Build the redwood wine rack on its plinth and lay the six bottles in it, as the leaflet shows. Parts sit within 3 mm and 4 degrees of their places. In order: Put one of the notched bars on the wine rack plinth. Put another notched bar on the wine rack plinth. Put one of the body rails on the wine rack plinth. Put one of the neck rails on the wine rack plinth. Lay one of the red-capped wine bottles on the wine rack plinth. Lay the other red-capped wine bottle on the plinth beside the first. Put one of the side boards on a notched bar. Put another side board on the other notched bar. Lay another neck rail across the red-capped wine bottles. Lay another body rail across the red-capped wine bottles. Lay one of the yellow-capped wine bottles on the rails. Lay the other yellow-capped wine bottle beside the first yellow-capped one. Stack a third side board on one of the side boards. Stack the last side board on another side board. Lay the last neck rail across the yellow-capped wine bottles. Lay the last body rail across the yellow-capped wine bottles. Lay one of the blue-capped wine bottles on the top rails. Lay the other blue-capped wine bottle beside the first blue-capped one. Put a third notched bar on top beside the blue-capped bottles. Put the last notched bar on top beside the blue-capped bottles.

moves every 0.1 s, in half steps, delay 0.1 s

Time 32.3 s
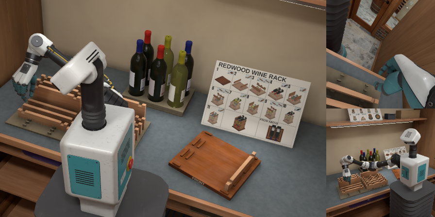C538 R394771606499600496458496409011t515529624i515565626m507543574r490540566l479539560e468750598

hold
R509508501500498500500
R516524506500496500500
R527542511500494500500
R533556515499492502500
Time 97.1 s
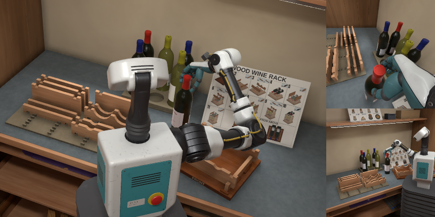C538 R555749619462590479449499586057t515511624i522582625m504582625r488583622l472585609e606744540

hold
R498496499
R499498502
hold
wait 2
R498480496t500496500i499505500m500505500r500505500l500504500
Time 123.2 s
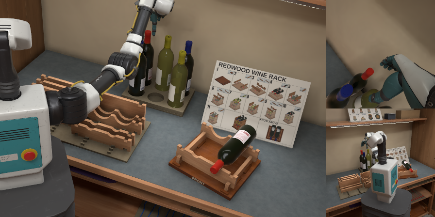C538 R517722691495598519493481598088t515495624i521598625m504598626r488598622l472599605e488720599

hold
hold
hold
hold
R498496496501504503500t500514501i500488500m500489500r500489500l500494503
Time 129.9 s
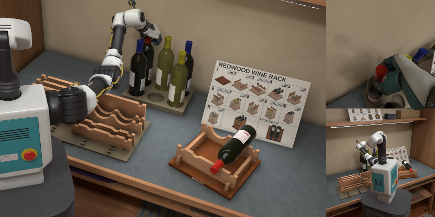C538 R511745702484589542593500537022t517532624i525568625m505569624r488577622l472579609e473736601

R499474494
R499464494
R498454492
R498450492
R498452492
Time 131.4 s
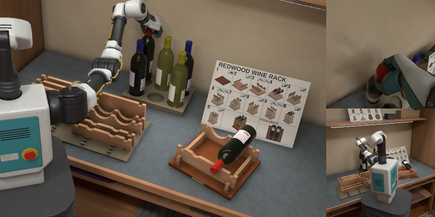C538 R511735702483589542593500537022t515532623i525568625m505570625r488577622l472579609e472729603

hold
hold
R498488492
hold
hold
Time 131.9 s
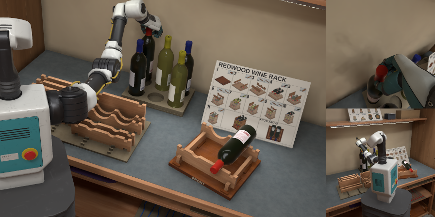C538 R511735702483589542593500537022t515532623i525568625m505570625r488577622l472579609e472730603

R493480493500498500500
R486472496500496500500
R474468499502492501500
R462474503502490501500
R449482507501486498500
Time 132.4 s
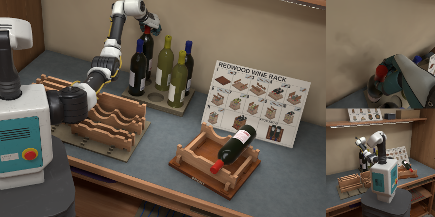C538 R508733703482589542592500540022t515532623i525568625m505570625r488577622l472579609e471728604

R438488509501484498500
R428488510501480498500
R417488509502478501500
R409488506502474501500
R401488503500472500500
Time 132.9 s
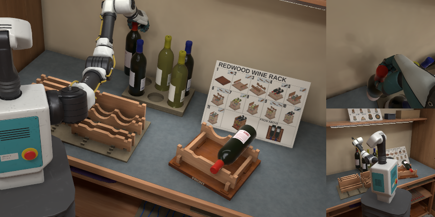C538 R492732706476589539585500553022t514532623i525568625m505570625r488577622l472579609e465729605

R402490499500472500500
R402490495500472500500
R403494490502470501500
R401496489500468500500
R402496487500470500500
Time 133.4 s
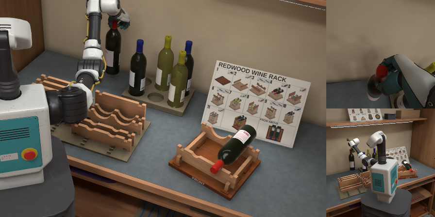C538 R468733706467589532570500572022t514532623i525568625m505570625r488577622l472579609e457733605

R401496486501470498500
R401496486503470499500
R402498487500468500500
R403496490500468500500
R403496490500468500500
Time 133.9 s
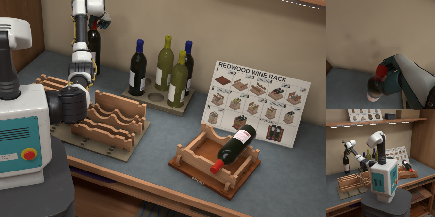C538 R445735704461589522550500587022t514532623i525568625m505570625r488577622l472579609e448737604

R410496490502472501500
R419494491502474501500
R435496493502480501500
R447494493501482498500
R458496494501486498500
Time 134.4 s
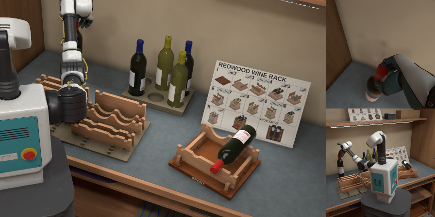C538 R425737703457589514530500595022t514532623i525568625m505570625r488577622l472579609e440737603

R467492495500490500500
R482492495502494501500
hold
hold
hold
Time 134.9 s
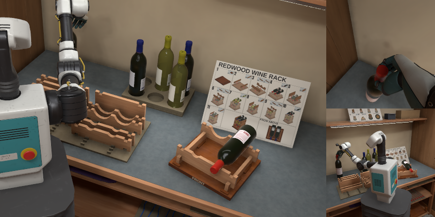C538 R420738703456589511524499597022t514532623i525568625m505570625r488577622l472579609e437736603

hold
R499488494
R499490494499500497500
R497494493500502493500
R497500493
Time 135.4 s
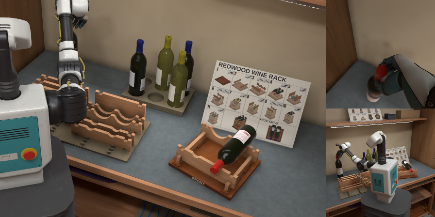C538 R420738703457590511524499597022t514532623i525568625m505570625r488577622l472579609e437736603

R497504493
R500510493501500498500
R502514494
R501516496
R501516496
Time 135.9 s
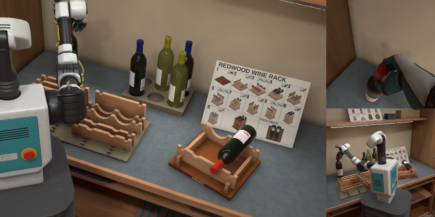C538 R420743702460591512525499597022t514532623i525568625m505570625r488577622l472579609e436739602

R499514494
R499510494
R499506494
R501506496
R501508496
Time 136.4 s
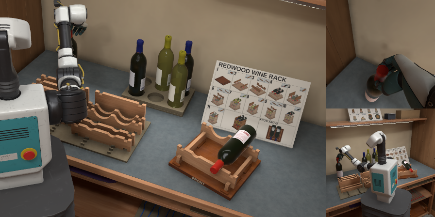C538 R420748702460591512525498597022t515533623i525568625m505570625r488577622l472579609e437742601

hold
hold
hold
R502488497
R502472497
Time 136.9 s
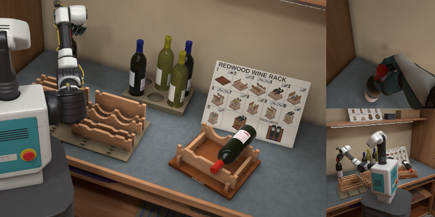C538 R420748702460591513525498597021t516533623i526568625m505570624r488577622l472579609e437742601

R501456496
R499442494
R497446493
hold
hold
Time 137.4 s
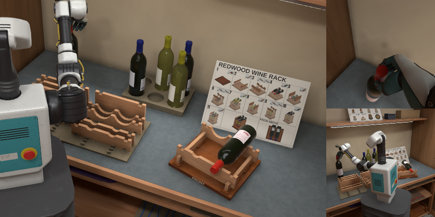C538 R420741703460591512525499597022t515533623i525568625m505570625r488577622l472579609e436738602

hold
hold
hold
hold
R502486494
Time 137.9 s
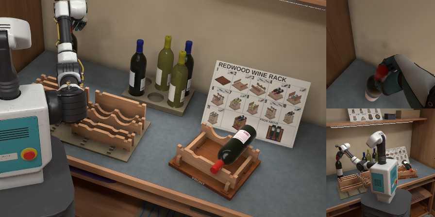C538 R420741703460591512525499597022t514533623i525568625m505570625r488577622l472579609e436738602

R502486494
hold
hold
R501488496
hold
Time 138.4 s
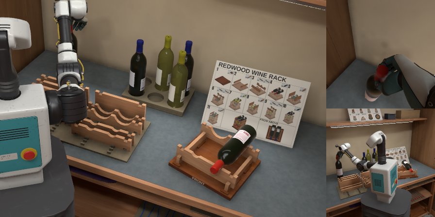C538 R420741703460591512525499597022t514533623i525568625m505570625r488577622l472579609e436738602

R501482496
R501474496503500499500
R502472494
R500478493
hold
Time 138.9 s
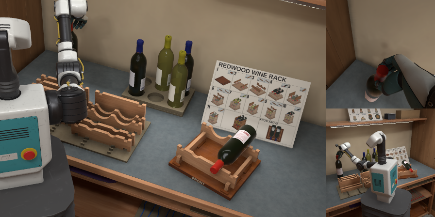C538 R420739703460591512525498597022t514533623i525568625m505570625r488577622l472579609e436737603

R499488494503500499500
hold
hold
R501486496501500498500
hold
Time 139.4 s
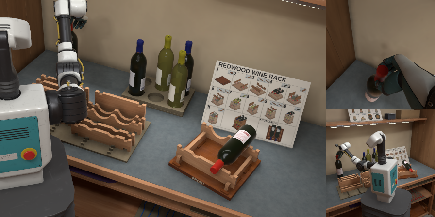C538 R420739703460591513525497597022t514533623i525568625m505570625r488577622l472579609e436737603

hold
R500498493
R500508493
R499518494
R501518496
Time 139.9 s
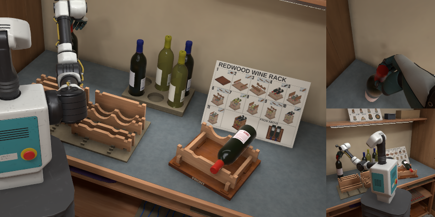C538 R420741702461591513525497597022t515533623i525568625m505570625r488577622l472579609e436738602

R501518496
R501514496
R501512496
R499510494
R500508493
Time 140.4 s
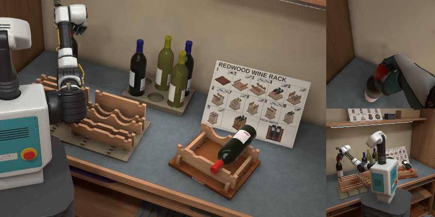C538 R420748703461591513525497597022t515533623i525568625m505570625r488577622l472579609e437742601

R499508494
R501508496
hold
hold
R502490497
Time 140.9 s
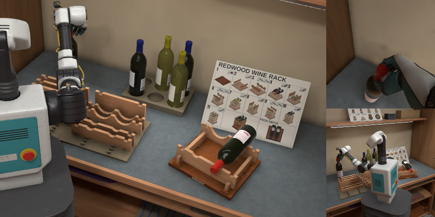C538 R420748702461591514525496597021t516533623i526569625m505570624r488577622l472579609e437743601

R501472496
R501456496
R498444496
R499448494
R498466492
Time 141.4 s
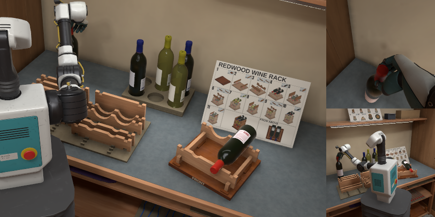C538 R420743703461591513525497597021t515533623i525569625m505570625r488577622l472579609e437740602

hold
hold
hold
hold
R501476496503500499500
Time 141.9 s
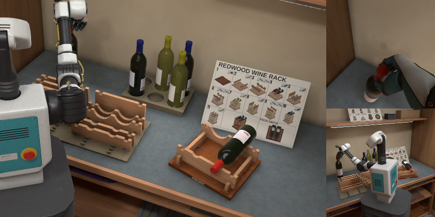C538 R420742702461591513525497597021t515533623i525569625m505570625r488577622l472579609e436739602

R499470494
R499470494
hold
hold
R499488494503500499500
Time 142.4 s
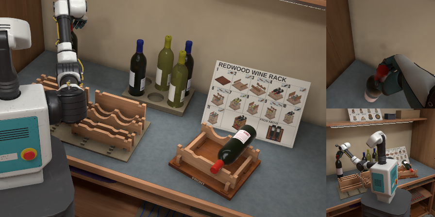C538 R420739702461591513525496597021t515533623i525569625m505570625r488577622l472579609e436737602

hold
hold
hold
hold
hold
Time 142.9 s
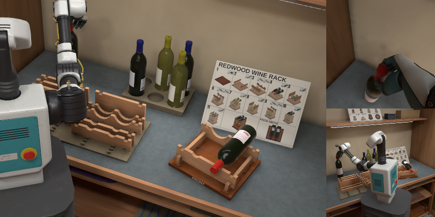C538 R420739702461591514525495597021t515533623i525569625m505570625r488577622l472579609e436738602

R499490494
hold
hold
R499498494
R499508494
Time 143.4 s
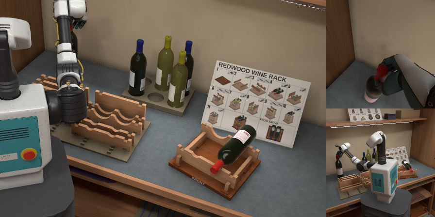C538 R420739702461591514525495597021t515533623i525569625m505570625r488577622l472579609e436738602

R499518494
R501518496
R501516496
R502514494
R502512494
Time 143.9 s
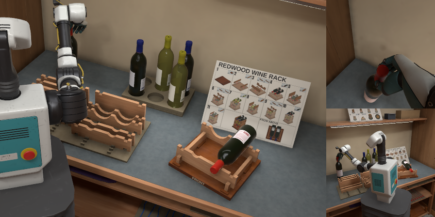C538 R420746702461591514525496597021t515533623i525569625m505570625r488577622l472579609e436742601

R501510496
R501508496
R499512494
hold
hold
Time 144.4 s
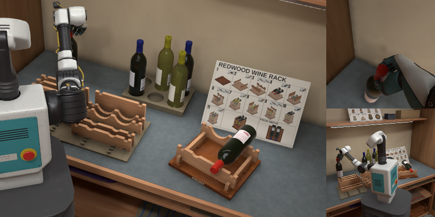C538 R420748702461591516525494597021t516533623i526569625m505570625r488577622l472579609e437744600

hold
R501494496
R501478496
R501462496
R499450494
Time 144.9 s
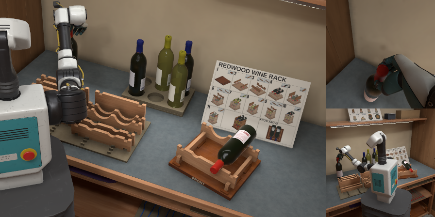C538 R420748702461591514525496597021t516533623i525569625m505570625r488577622l472579609e437743601

R500450493
hold
hold
hold
hold
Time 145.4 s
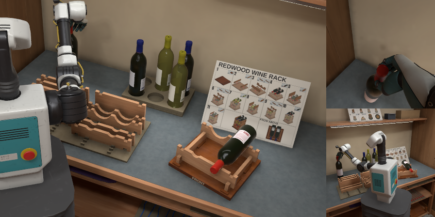C538 R420743702461591514525496597021t515533623i525569625m505570625r488577622l472579609e436740601

hold
R499486494
R499484494
hold
R501486496
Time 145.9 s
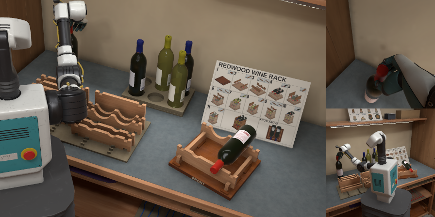C538 R420742702461591514525495597021t515533623i525569625m505570625r488577622l472579609e436740602

hold
hold
R501496496
R499504494
R499510494
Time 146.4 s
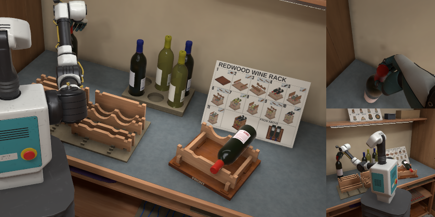C538 R420743703461591514525495597021t515533623i525569625m505570625r488577622l472579609e436740602

R499510494
R501508496
R501506496
R501500496
R500498493
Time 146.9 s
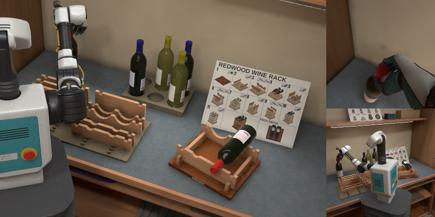C538 R420748703461591514525495597021t515533623i525569625m505570625r488577622l472579609e437743601

hold
R501496496
hold
hold
hold
